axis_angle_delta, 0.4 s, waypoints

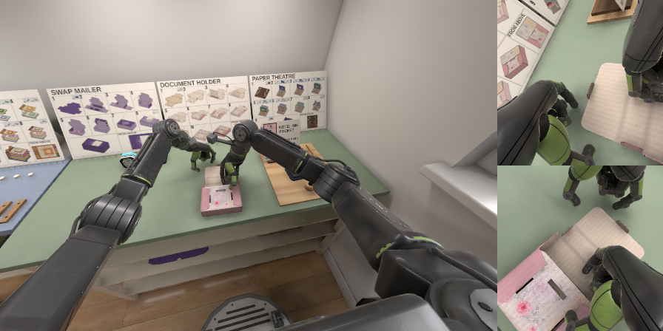R 504 -21 826, -60 18 -78, 79 31 -53, 40, tips 15 9 115, 15 84 117, 6 44 74, -10 40 66, -21 39 59. L 635 57 820, -19 0 -98, -66 74 12, 40, tips 15 -9 115, 15 -84 116, 6 -44 74, -10 -40 66, -21 -39 60. Base. Head -12 44. Camera 103 -17 1315, 70 -15 -70, -21 -98 0

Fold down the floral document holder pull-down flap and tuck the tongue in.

right position: -0.2 -0.1 -0.6; rotation: -0.40 0.91 0.04 1.0; gripper: 4.6; thumb: 0.0 0.0 0.0; index: -0.1 1.2 0.1; middle: 0.0 0.0 0.0; ring: 0.0 0.0 0.0; little: 0.0 0.0 0.0
left position: 0.0 0.0 -0.4; rotation: 0.17 -0.90 0.40 0.2; gripper: 3.9; thumb: 0.1 0.0 0.0; index: 0.0 0.0 0.0; middle: 0.0 0.0 0.0; ring: 0.0 0.1 0.0; little: -0.1 0.0 0.0
base: 0.0 0.0 0.0
